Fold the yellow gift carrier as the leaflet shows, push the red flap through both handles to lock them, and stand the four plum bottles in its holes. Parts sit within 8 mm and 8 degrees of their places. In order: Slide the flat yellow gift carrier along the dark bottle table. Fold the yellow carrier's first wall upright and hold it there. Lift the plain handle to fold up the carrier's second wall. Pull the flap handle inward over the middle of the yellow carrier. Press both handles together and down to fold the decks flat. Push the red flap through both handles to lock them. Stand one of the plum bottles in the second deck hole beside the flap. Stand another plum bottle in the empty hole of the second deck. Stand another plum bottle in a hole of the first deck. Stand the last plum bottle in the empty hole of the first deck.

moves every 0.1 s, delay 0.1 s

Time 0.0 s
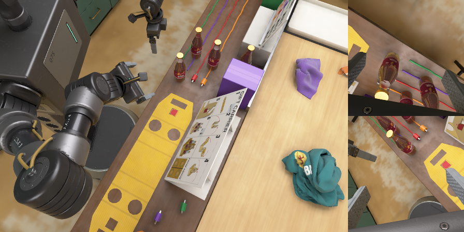C567 R472691365537573557551535422110e446618267 L480722431500600500513500599110e483643490

hold
B497500498
B488500492
B475500483
B463501474
Re496493502 L494497499 B454501467
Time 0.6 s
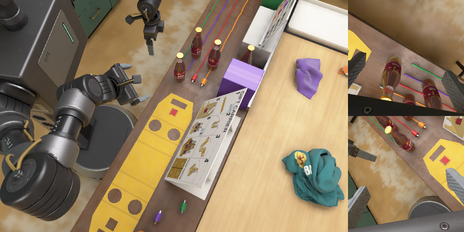C567 R466692363539574556548535420110e437618267 L476722429499600500516500599110e480643488

R495498499 B446502463
Re497494502 B440502459
B436503456
B436503456
R498499500 B438503458
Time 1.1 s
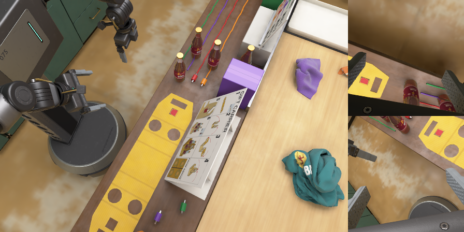C567 R425691355548573548534535413110e378616266 L446722418500600500533500595110e461643475

B442502462
B448502466
R503501501 B456501471
B468501478
Re502503499 B480501486
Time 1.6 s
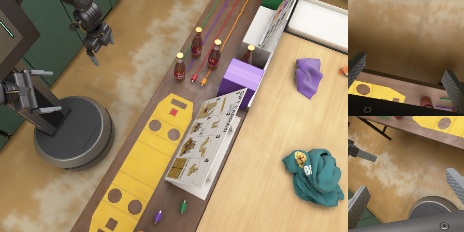C567 R396691355554573542524535409110e342616271 L424721415500600500543500590110e448643470

R504501499e505510496 L503501500 B491500494
hold
hold
hold
hold
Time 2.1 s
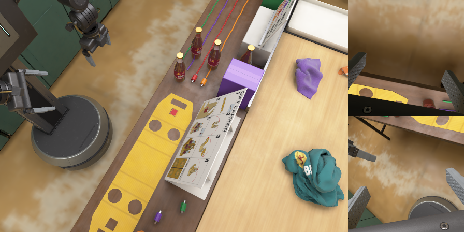C567 R393691354554573542523535409110e336618271 L422722414500600500545500590110e444643469

L498499500
hold
hold
hold
hold
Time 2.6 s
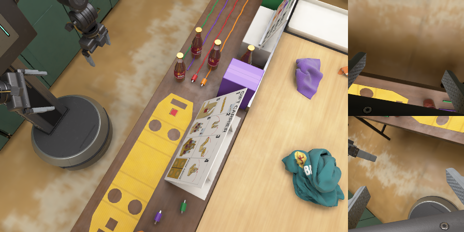C567 R393691354554573541523535409110e335618271 L422722414500600500545500589110e444643469

hold
R507502493498502499460 L502499495498495499460e499495500
R516505484497504498460 L505499489496489499460e497489499
R527508474495506497460 L509499481494482499460e496485498
R535511467493507496460 L512499475492476499460e495483496
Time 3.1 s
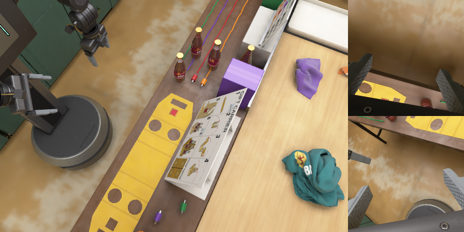C567 R397693350557573537520532407096e336619271 L423721411501600496534503594086e444641469

R540511463492508496461 L513498473490473499471e496487496
R541512460492509496500 L514498473489472499500e499495497
R542512460492510495500 L515498475489472500500
R542513460491510495500 L516497475489472501500
R542512461491509495500e515511504 L516496474488472501500
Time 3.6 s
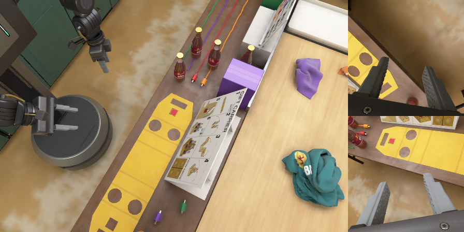C567 R419699329567573517506517402050e340626269 L431721397508598480485521597049e443637466

R542511460491509495500e515510505 L516496475488472502500
R539510462492509495500e515511505 L516495477488473502500
R536509465493509495500e516512506 L517494477488473503500
R528507473494507496500 L517494478488473504500
R520505482496504498500 L518494479487473504500
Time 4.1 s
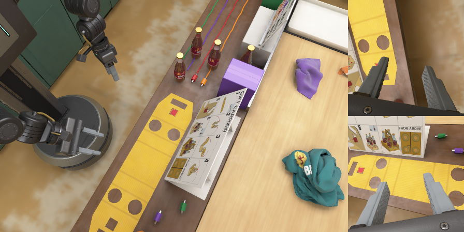C567 R441705308573568494490502400050e349633272 L441718383518592465435538566049e444640464

R510502491498502498500 L518493481487474504500
R503500497499501499500 L518493481486473505500
L518492482486474506500
L518492483486475506500
L519492483485474506500
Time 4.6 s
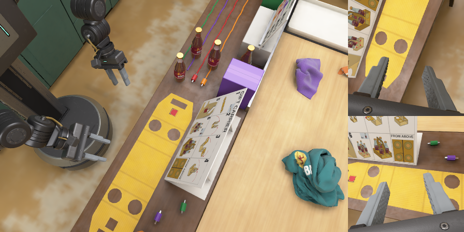C567 R443706306574567491489500401050e350634272 L451714372529584455410539516049e445644462

L520492484485474506500
L520492486485475507500
L520492487484476507500
L520491488484476507500
L520492490484476508500
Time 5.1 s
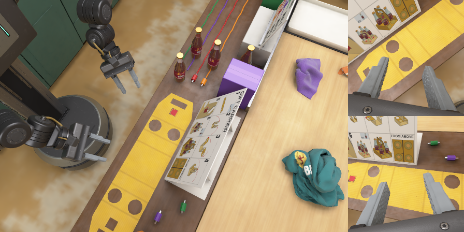C567 R443706306574567491489500401050e350634272 L462710365541575448410524464049e446649460

L520491490483477508500
L518492492485480506500
L514494494488484505500
L510495496491489503500
L505498498496494502500
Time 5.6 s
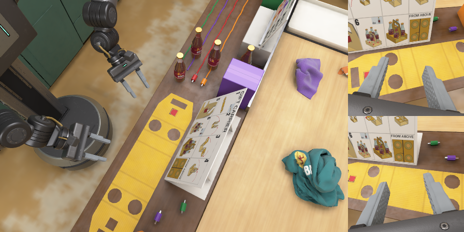C567 R443706306574567491489500401050e350634272 L470706361550568446425502433049e447652459

hold
hold
hold
R500508495500501500480 L503510499500499499480
R501518489500502500500 L507522497
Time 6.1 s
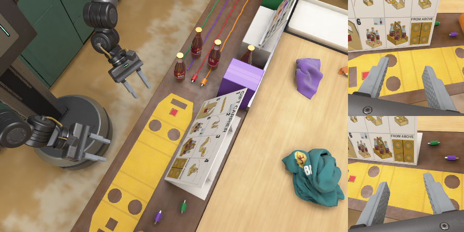C567 R443706306574567491489500401050e350634272 L471706361551567446428500431049e447652458

R502530481500503500500 L511538494500497500500
R502540474500504500500 L514550492500495500500
R499547470500504500500e497531488 L514558493500495500500e501536489
R497549468500504499500e495532488 L513561494500495500500e499538489
R494550467500505499500 L513563495499495500500e496541488
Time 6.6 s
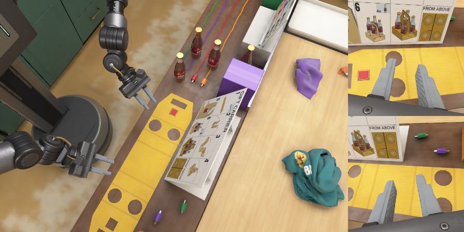C567 R443729292573567486481500402030e350650266 L478734357555568451433500425029e448671452

R493550468500505500500 L514562494499494499500e495540486
R496550468500505500500e489544490 L517556492499495499500
R500550468500505500500e492546492 L519549490500496500500
R505548470500505500500e500540501 L519539489500496500500
R512541477500504499500e510530509 L517527489
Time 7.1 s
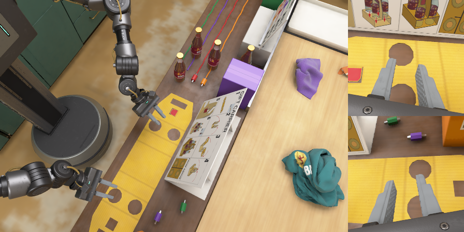C567 R442753276571567480473500404030e346668263 L486761353559568456440500420029e445686444

R516532485500503499500e513526512 L515520491499498499500
R517523490500502500500e514521513 L513514493499498499500
R515517493500502500500 L507508495500498500500
R513513495 L503502498
R508506498500501499500 L500500499500500500500
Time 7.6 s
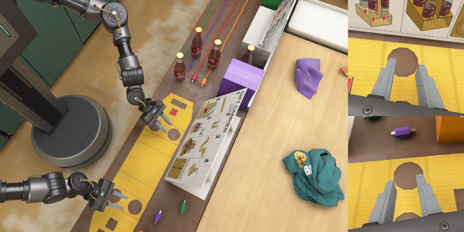C567 R450768268570567477468500405030e352681268 L493769349561567458443500418029e441693435

hold
R500499501
hold
R500501499500500500483 L500500500500500500483
R504506498 L504505498
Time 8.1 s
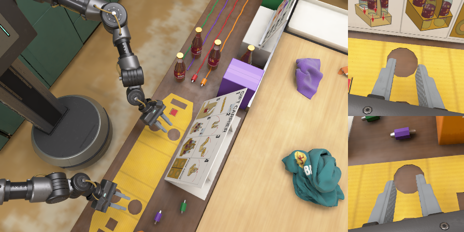C567 R451769268571567476468500405030e354683270 L493769349561567458443500418029e441693435

R509512497 L508511495
R513516497 L511516493
R515517496 L512517492
R511515497 L509515494
R505511498499501500500 L504512497
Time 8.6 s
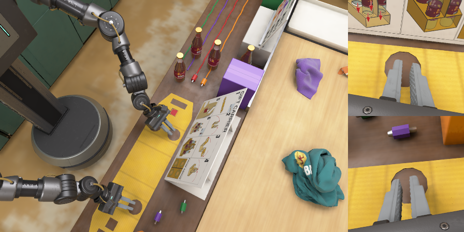C567 R458777266570567476468500405013e359691277 L498777345561567458443500418012e437699427

R501509499 L501508499
R499508501 L499507501
R493505504 L493505504
R486502507 L486502507
R481502509 L481502510500501500500
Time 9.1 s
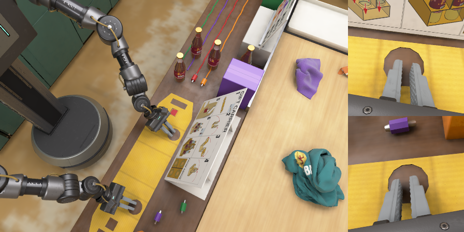C567 R456780267571566475467500406013e359693278 L497780346561567457443500418012e436701427

R477502511 L478502511
R476502512 L477502512
R478503510 L478502511
R479503510 L479503511
R478503510 L479503511
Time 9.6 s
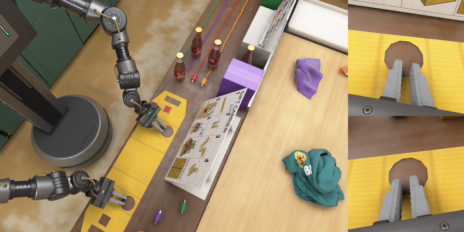C567 R446780272571566475467500406013e353691271 L486779351561566457442500418012e439700437

R477503511e484503489 L478503511
R478503511 L478503511
R480503510 L480503510
R483503508 L484503509
R490503505 L490503505
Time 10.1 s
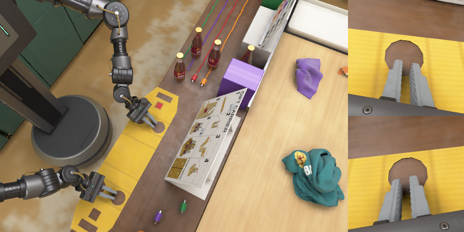C567 R435780278571566475467500406013e346691266 L475779357561566457442500418012e440700444

R496503502
L499503501
hold
R499501500500499502525 L499502501501500501525
R497494501 L498494501
R495486501501500500500 L496485502500500501500
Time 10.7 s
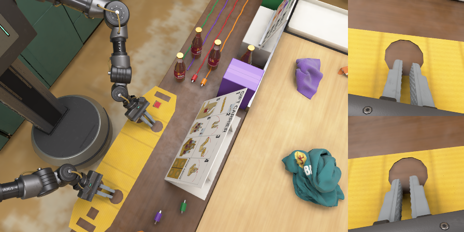C567 R433779278570567475467499406016e344690265 L473779358561567457443500418012e441700446

R492481497505501498500 L492477503496499502500
R486482492510501496500 L486477506491498504500
R477486485518501493500 L479479508484497507500
R471490481523501491500 L472483510478496510500e500502538
R468490480526501489500 L468489511475496512500
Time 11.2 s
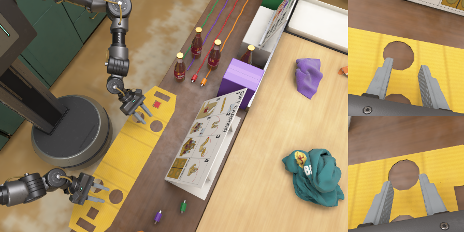C567 R427772276574566484466516407037e333686258 L468770360558564450445485418037e442697455

R467489482526501489500 L467494510474496512500
R466492485526501489500e451504490 L468501510474495512500
R465496487527501489500e457509495 L470505510474495512500
R464500488527501489500e462512498 L472509509474495511500
R464503490527501489500 L472511507473495511500
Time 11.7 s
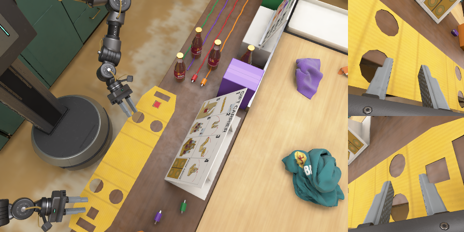C567 R409767267585551511472562427037e305688250 L451767366550549429461439431037e437708473

R465506493526501489500 L475513505473495511500
R467510494526502488500 L478516502473495511500
R471516496526502489500 L483519498474495511500e468539493
R477521499525501490500 L488520494474495511500e468537485
R487523501523501490500 L495517489476495510500e470533480
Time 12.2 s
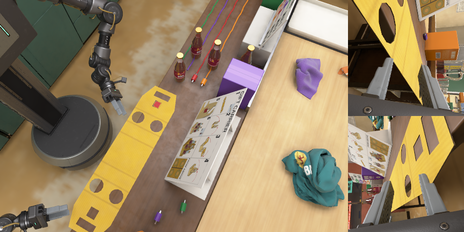C567 R390772263594520527488595471037e293707256 L438776367550519416485406471037e418733475

R496523504520501491500 L501514487479496509500
R502518505515501494500 L504509489484497507500
R504512504510501496500 L504506493490497505500
R503506502505501498500 L503502497495498503500
R501503502502501499500
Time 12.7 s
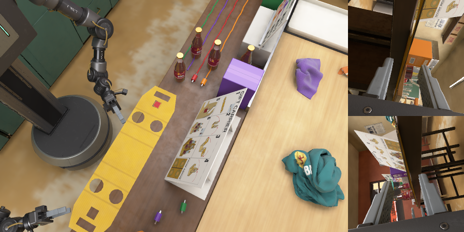C567 R389781264595501530499600499037e296728270 L438781362554500416500400500037e408743466

hold
hold
R509500503 L504501494
R518500505 L509501487501500499500
R521500506501500500500 L510500483
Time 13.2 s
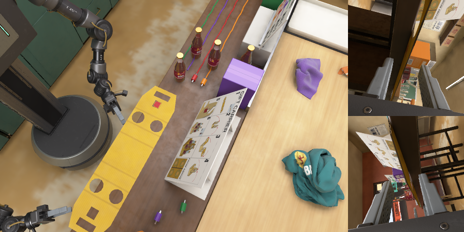C567 R390781264596500529500600499037e297728271 L439782361554500416500400500037e408743465

R521501506 L510500484
R519500506 L509500487
R514500505 L507500489
R508500503 L504500494
hold
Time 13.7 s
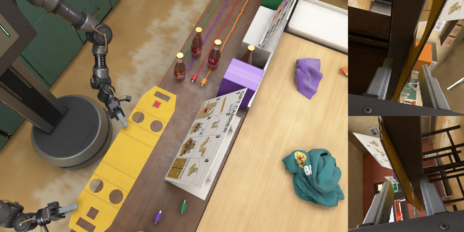C567 R400782268596500529500600500037e304730272 L444782353554500416499400500037e409743458

L500499500
L500499500
R500499500500500500462 L500500500500500500462
hold
R500500500
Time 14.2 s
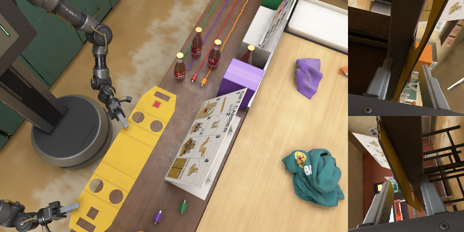C567 R401782268596500529500600500035e304730272 L445782352554500416499400499037e409743458

hold
hold
hold
R500499500499500500500
R502492501494500503500
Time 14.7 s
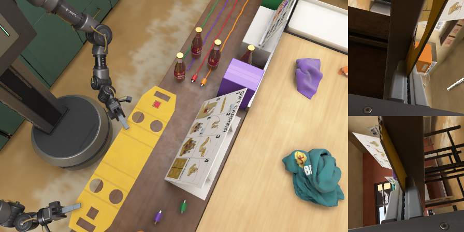C567 R401781268596500529500600500001e304730272 L445781352554500416499400500001e409743458

R503482501489500506500
R503473503483500509500
R504467506478500512500
R506460512473500514500e493426466
R509455519469499516500
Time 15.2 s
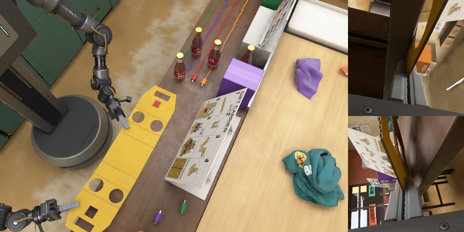C567 R403769269594522524485595471001e300698253 L445781353555500417499400500001e409743458

R514452529468499518500
R519451539468499518500
R523455548470498517500
R526464552475498515500e568460507
R528474555479499512500e590458521
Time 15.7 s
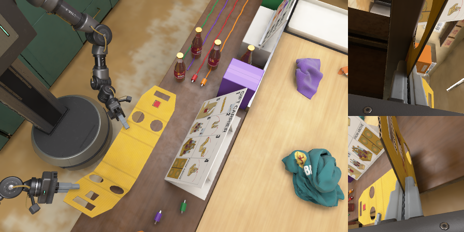C567 R410746284583555503463560429001e306677248 L445781353555500417499400500001e409743458

R528485554483499510500e599457538
R527495551486499509500e600462553
R526503549488499508500e595471566
R523510544491500506500
R520516538493500505500
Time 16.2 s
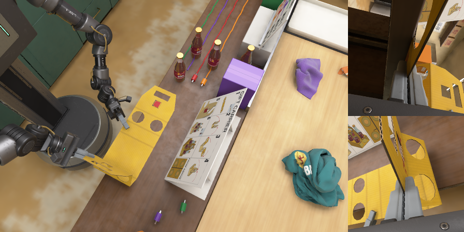C567 R424740313572566481456523413001e363657277 L445781353555500417499400500001e409743458

R516519530496500504500 L500500499503501499500
R512519522 L499499499508501496500
R508515515500500501500 L499498498513501494500e516487504
R504509507501500501500 L499497498516501492500
R500499498504500500500 L499496498521501489500
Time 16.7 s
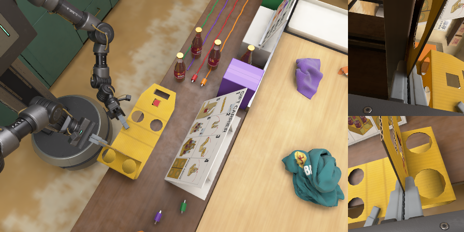C567 R430747324570567476455515412001e374661291 L445781352555506417495401489001e412740459

R494490488507500498500 L499494498526501487500
R489484478512500496500 L498493496531501485500e523477495
R484482469516500494500 L497493495535501483500e522477486
R482485461519500493500 L498494492537502481500e518479477
R482490455521500491500 L500494490538501481500e514481468
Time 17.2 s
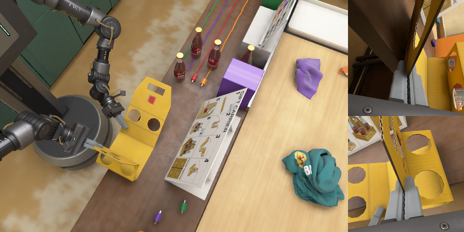C567 R426742317574565486457531415001e359661272 L444777351560531426472422444001e423730457

R486496452522500490500 L504496488535501483500
R492501451521500490500 L509497487531501484500
R499505457517500491500 L513499487526500486500
R506507467513500493500e474512494 L515499487521500489500
R511505478508501496500e493506499 L516500488516500492500
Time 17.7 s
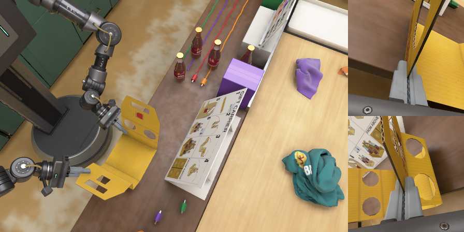C567 R420741291585552509467567433001e315675250 L447775344573549453455483412001e427722437

R513502487 L515500489512501494500
R511501493 L511500493507501496500
R509501496 L508500495
R506500498
L501500499500500500500
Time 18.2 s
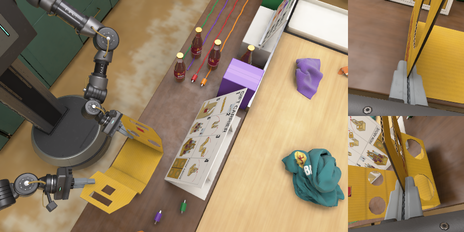C567 R425742285586549511468571437001e317675250 L454775340577550461454500411001e425722432

hold
hold
hold
R500500500500500500539
hold
hold
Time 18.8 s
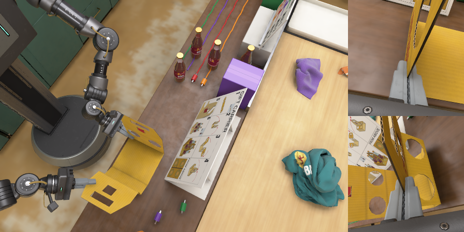C567 R426741285586549511468570437005e317675250 L454775340577550461455500411001e425722432

R500500500
hold
hold
hold
R494496499
R486492498
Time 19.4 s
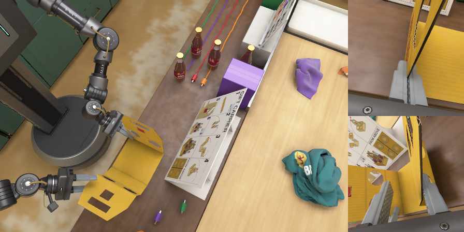C567 R425741285586549511468570437040e316675250 L454775340577550461455500411001e425722432

R479485502499500501500
R477479509497500503500
R490476524494499506500e507475500
R508477540490498510500e543464510
R521478549488497513500e571451523
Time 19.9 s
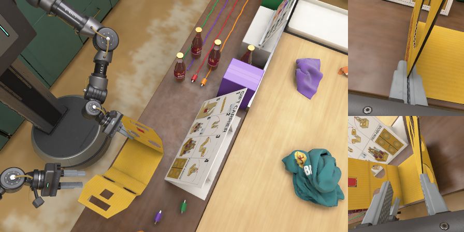C567 R417732291583555508464564432040e318664250 L453774340577550461455500411001e425722432

R526478550487497514500 L502501501
R527476549486497514500
R526474547485498514500
R526474545485498514500e566444574
R527474546486498514500e555452579
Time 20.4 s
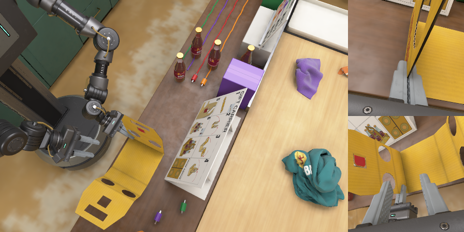C567 R431719317567574497456536418040e357635277 L454775340577550461455500411001e425722432

R528478545486498514500
R528483543487498513500
R527490537489498511500
R525499530490498510500
R521509518493499507500
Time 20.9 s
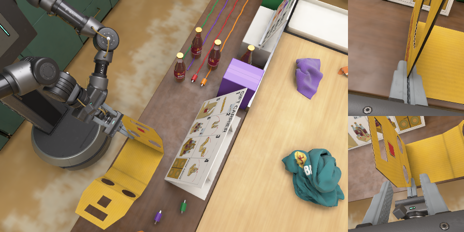C567 R444711337550585482454508412040e373625308 L454775340577550461455500411001e425722432

R516518505
R514523496
R513524492
R512522493
R510519496
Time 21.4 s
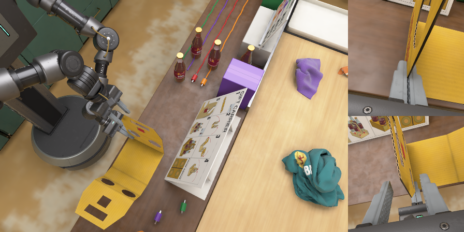C567 R454720340544587477455500411040e381634320 L454775340577550461454500411001e425722432

R506513498
hold
hold
hold
R500500500500500500460
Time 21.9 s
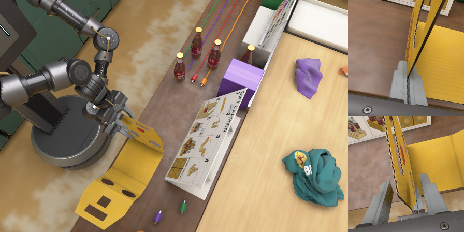C567 R456726339545586477455500411040e383639320 L454775340577550461454500411001e425722432

hold
hold
hold
hold
hold
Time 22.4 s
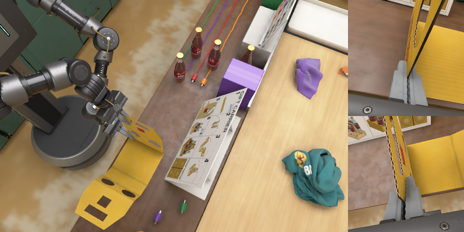C567 R456726339545586477455500411002e383639320 L454775340577550461454500411001e425722432

hold
R499500498499500500500e499496502
R497500494499500501500
R494502488499500501500
R491505482498500501500
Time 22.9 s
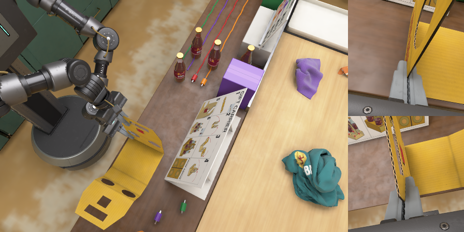C567 R456726337544587476454499411001e383638320 L454775340577550461454500411001e425722432

R489510478498500502500
R489515477497500502500
R489522478497500502500
R491527481497500502500
R494528487497500502500
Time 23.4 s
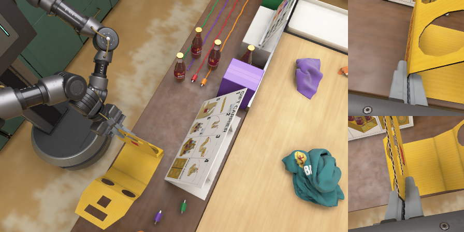C567 R450734325543586473455495411001e381641311 L454775340577550461455501411001e425722432

R496527492e504524494
R498522496498500501500e504523496
R499516498
R500506499
R500496500501500500500
